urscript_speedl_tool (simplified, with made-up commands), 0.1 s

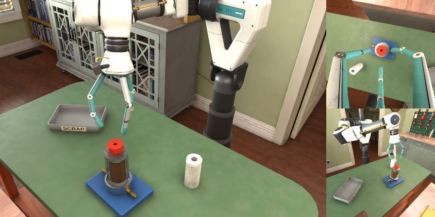R -116 489 635, -3 97 -24, -53 19 83, 74, tips 0 -43 200, 37 22 200, -38 22 199. Camera 744, 1 56 83, 100 -2 0

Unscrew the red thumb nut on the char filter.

speedl(in_tool([0.024, -0.020, 0.052, -0.39, -0.29, 0.27]), a=5)
rq_move(147)
set_thumb([0.000, 0.000, 0.000])
set_index([0.000, 0.000, 0.000])
set_middle([0.000, 0.000, 0.000])
